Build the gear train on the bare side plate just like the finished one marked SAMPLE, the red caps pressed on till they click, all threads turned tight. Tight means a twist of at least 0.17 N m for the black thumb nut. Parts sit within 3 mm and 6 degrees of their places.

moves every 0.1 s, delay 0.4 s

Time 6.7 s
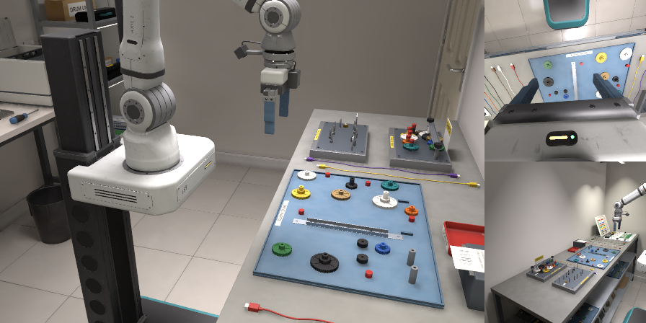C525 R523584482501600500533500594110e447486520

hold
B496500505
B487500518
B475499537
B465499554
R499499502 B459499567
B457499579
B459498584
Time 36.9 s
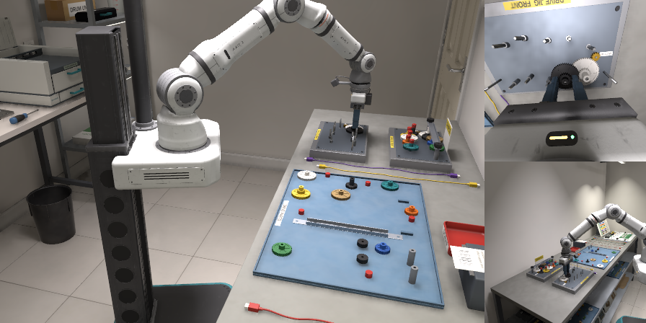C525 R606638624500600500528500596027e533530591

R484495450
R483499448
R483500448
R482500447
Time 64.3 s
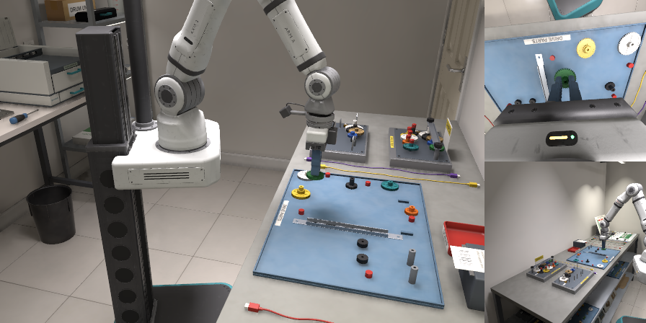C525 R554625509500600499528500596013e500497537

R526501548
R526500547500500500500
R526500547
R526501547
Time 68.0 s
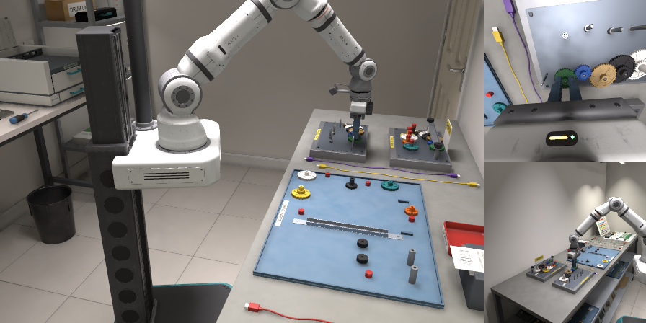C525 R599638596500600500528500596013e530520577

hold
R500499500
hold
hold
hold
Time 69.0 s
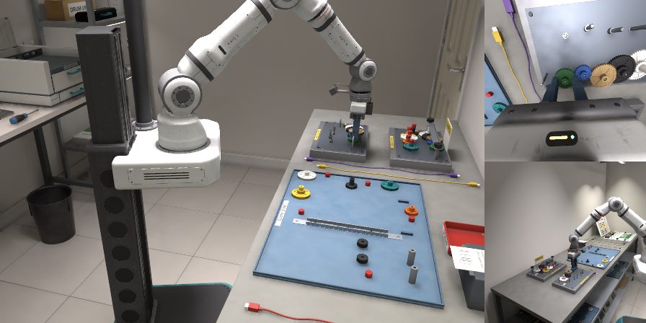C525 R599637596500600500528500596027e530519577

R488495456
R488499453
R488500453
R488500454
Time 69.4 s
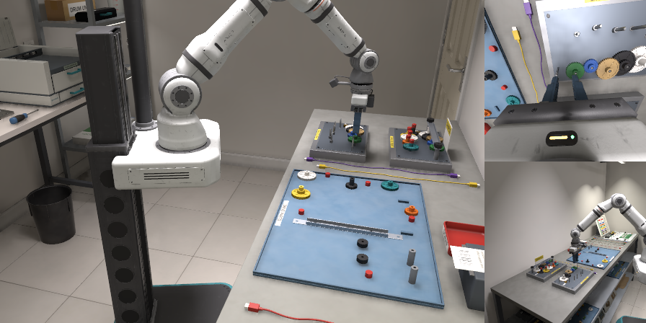C525 R597628586500600500528500596027e525513571

R487501454
R487502453
R488503453
R489507455
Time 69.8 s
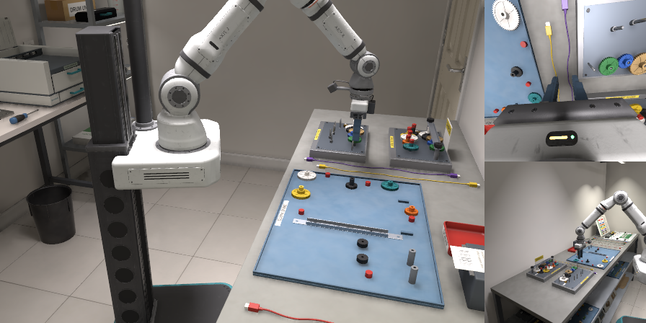C525 R592628565500600501528499596027e522509561

R489511458
R491515467
R493518477
R496516487
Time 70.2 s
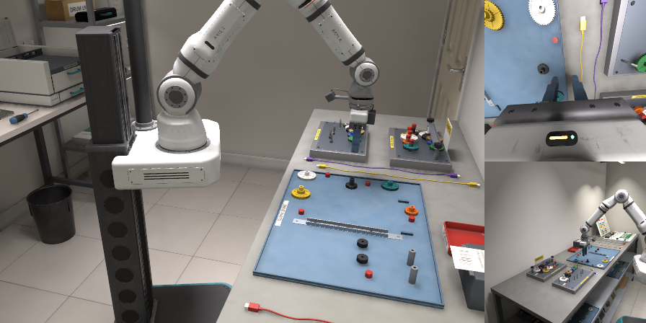C525 R586630545500600500528499596027e520507551

R499512494
R500506499
hold
hold
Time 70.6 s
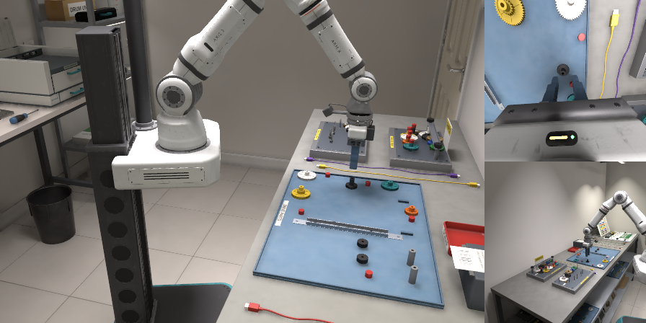C525 R584637534500600500528500596027e522510545

hold
R500507500
R500515500
R500519500
R500519500
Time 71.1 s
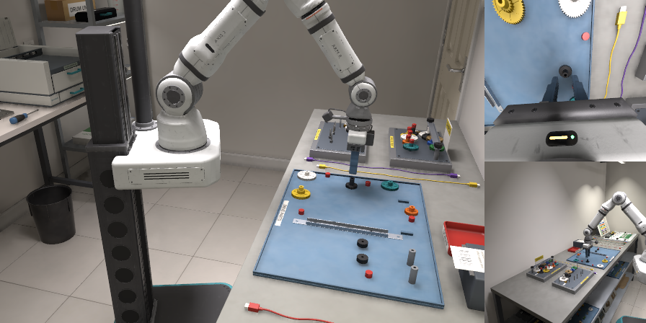C525 R584639534500600500528500596027e523510545

R500513500
R499507500
hold
R500500500
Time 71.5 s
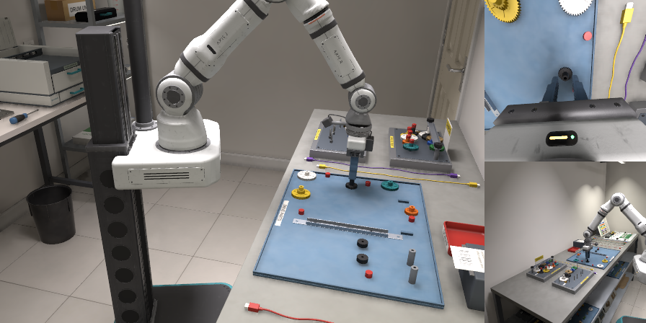C525 R584645534500600500528500596027e527514544

R501500500500500500473
R500500500
hold
hold
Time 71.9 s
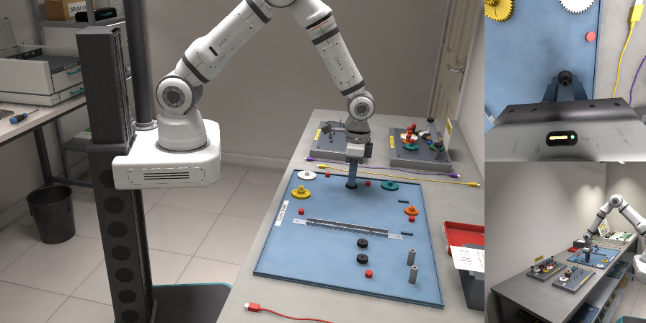C525 R583648534500600500528500596027e528515544

hold
hold
hold
hold
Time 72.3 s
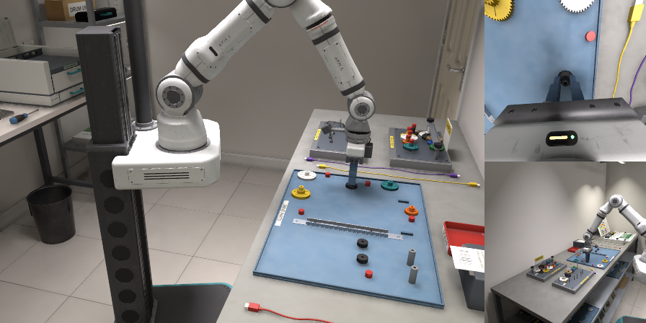C525 R584648534500600500528500596013e528515544

R500489500
R500477500
R500465504
R501459510
R503461523
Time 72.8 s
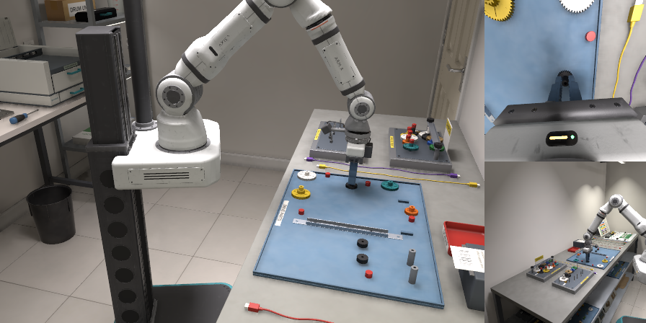C525 R584647534500600500528500596013e527514544

R505469536
R506480545
R506489549
R506495550
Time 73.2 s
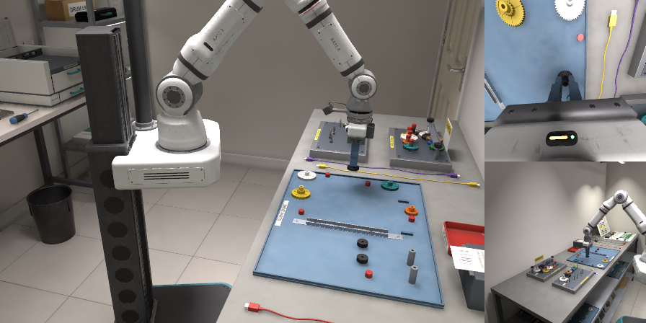C525 R584630539500600500528500596013e519506548

R506498551
R506500551
R506500551
R507500551
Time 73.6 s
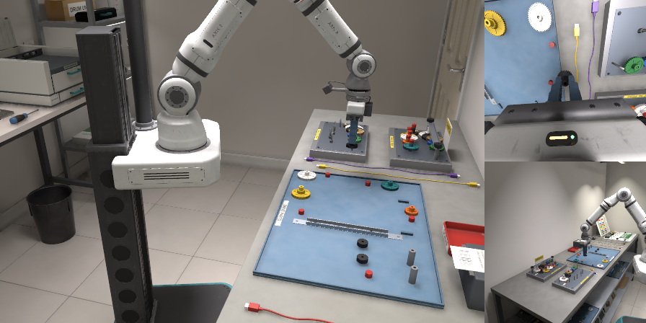C525 R587624559500600500528500596013e517505558

R506500552
R506500552
R506500551
R507500551
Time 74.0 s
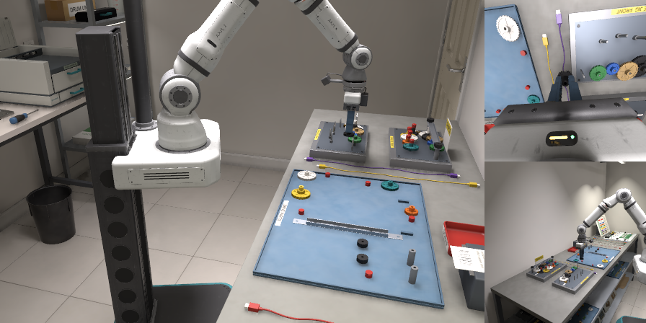C525 R589624582500600500528500596013e519507568

R507500551
R506500551500500500500
R506500551
R506500551
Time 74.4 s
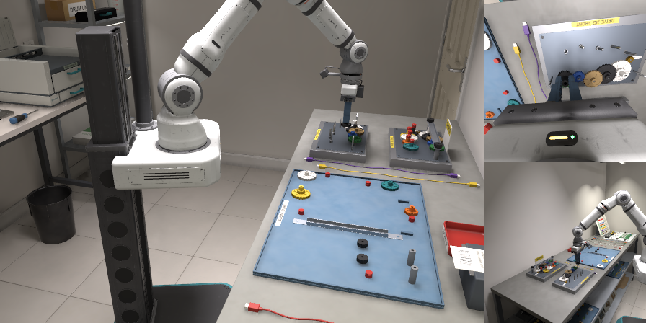C525 R592624605500600500528500596013e521511579

R506501548
R505506539
R504512528
R502514515
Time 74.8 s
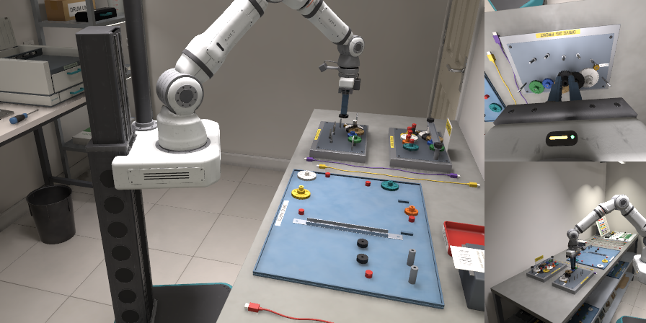C525 R594624627500600499528501596013e524518591

R500512505
R500506500
hold
R500500500
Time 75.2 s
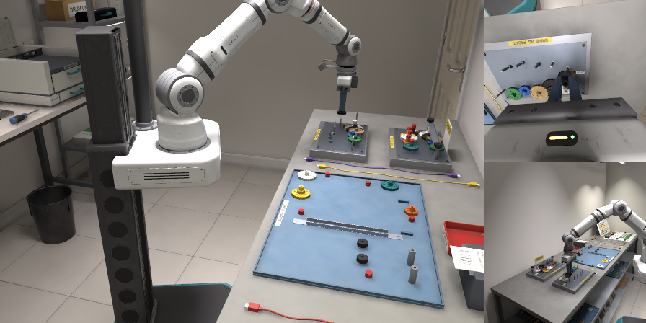C525 R596629640500600500528501596013e526526598

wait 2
R499501500
R499503500
R499504501
R499504500
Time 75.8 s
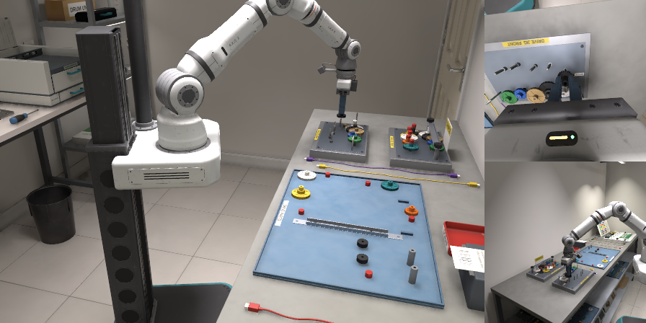C525 R596630640500600500528500596013e527526598

R500505500
R500505500
R500505500
R499505500
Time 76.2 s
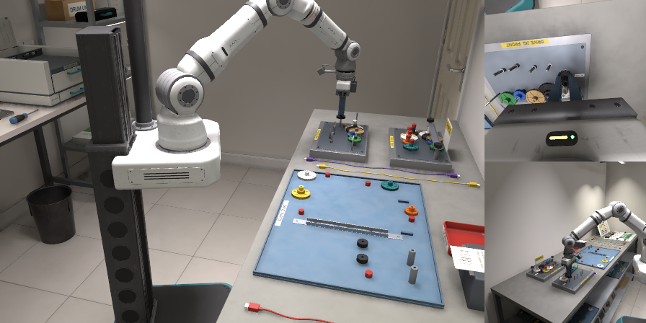C525 R596632641500600500528500596013e527527599

R499505500
R499505500
R499505500
R499505500
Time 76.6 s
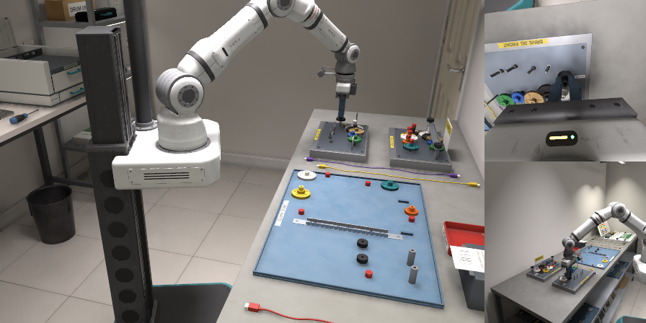C525 R596634641500600500528500596013e528528599

R499505500
R499506500
R499506500
R499505500
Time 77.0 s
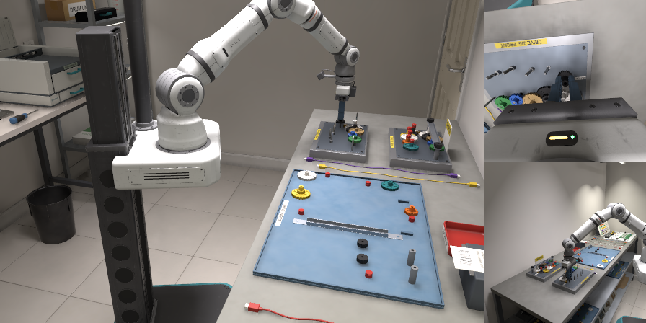C525 R596636641500600500528500596013e528529600

R499504500
R499505500
R499506500
R499505500
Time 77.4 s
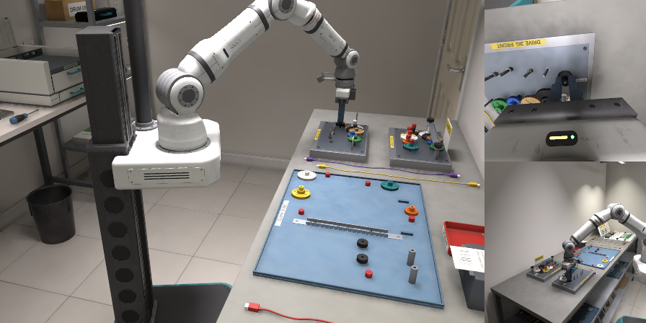C525 R596639641500600500528500596013e529530600

R499503500
hold
hold
R499500500500500500514
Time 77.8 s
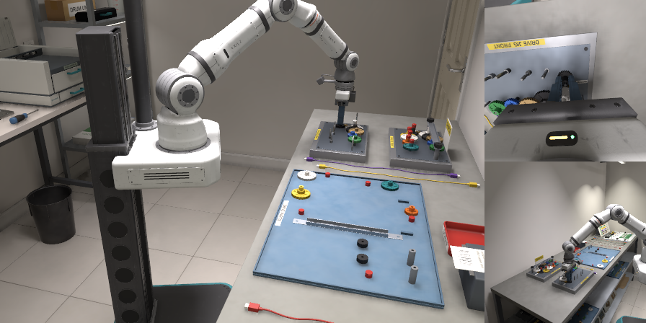C525 R596641641500600500528500596013e530531600

hold
hold
R500499500
hold
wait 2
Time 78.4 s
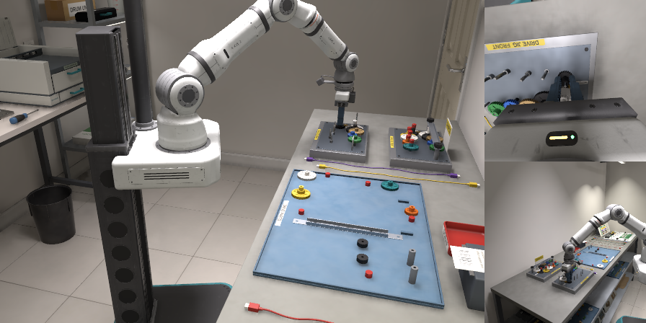C525 R596641641500600500528500596025e529531600

hold
R500487500
R499475497
R493469485
R487472471
R482482459
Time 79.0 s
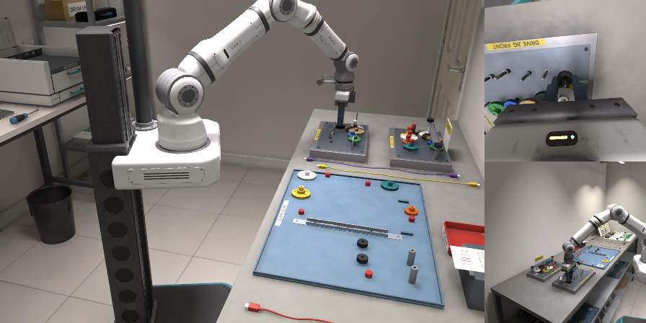C525 R596641641500600500528500596027e529530600

R479494453
R479499452
R479500452
R478499451
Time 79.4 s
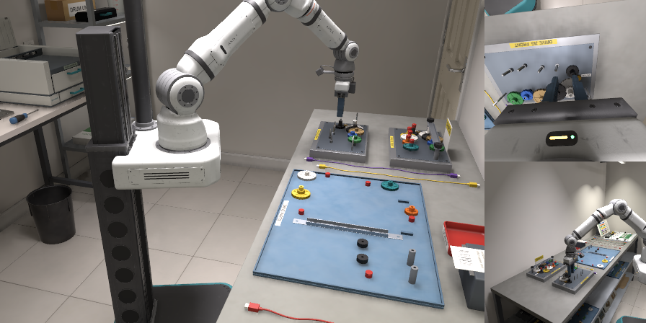C525 R592629632501600500528500596027e523518592

R478499451
R478499452
R479500452
R479500451
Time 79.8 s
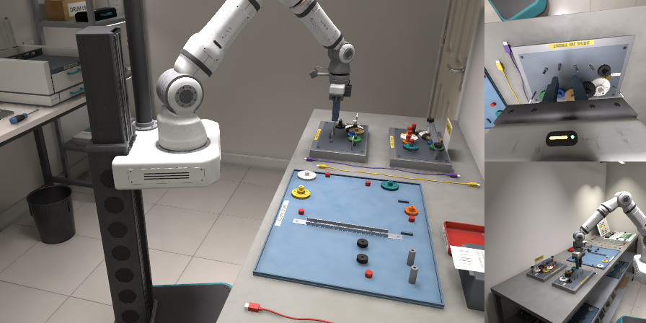C525 R583628611500600500528500596027e517509581

R479500451
R479499452
R479499452
R479500452
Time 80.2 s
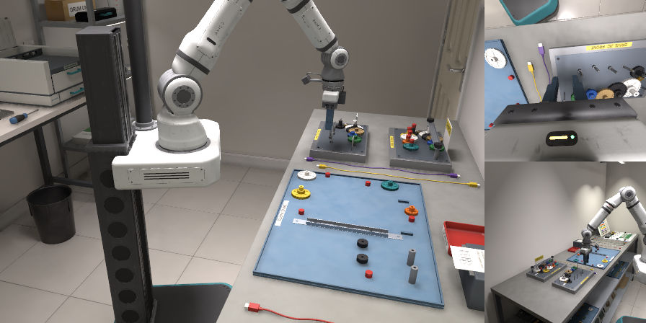C525 R574628589501600500528500596027e511502570

R478500452
R479500452
R479500452
R479502452
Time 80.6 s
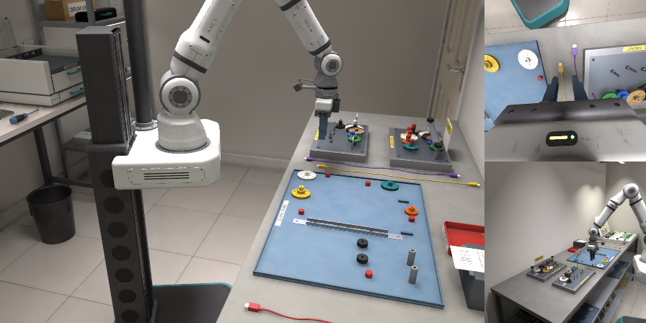C525 R565628568501600500528500596027e505497560

R479504452
R480507453
R481511456500500501500
R485515464
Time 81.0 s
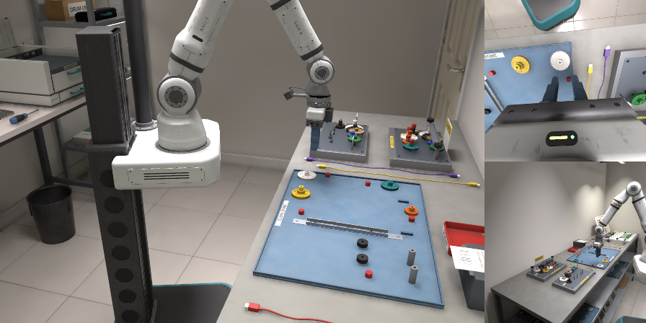C525 R556628547501600500528500596027e500495551

R490518474
R494517486499500500500
R498513494
R499507498
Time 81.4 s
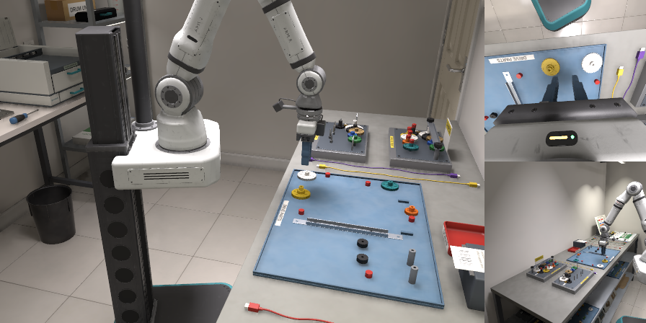C525 R547632527500600501528499596027e500496542

hold
hold
hold
R501506500
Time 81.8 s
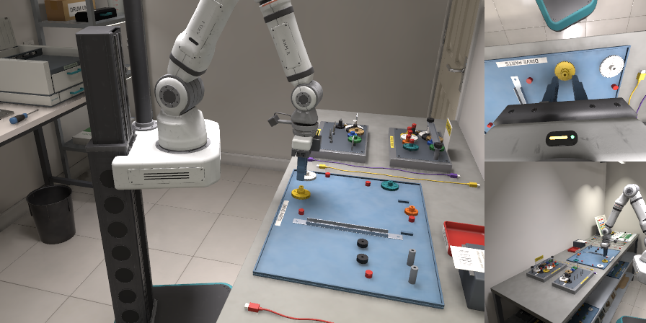C525 R545639521500600500528500596027e504499538

R501513500
R501517500
R501516500
R500511500
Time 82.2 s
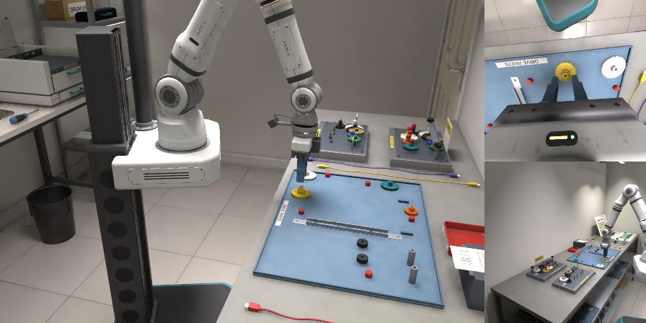C525 R545640521500600500528500596027e505499538

R500506500
hold
hold
R500499500500500500473
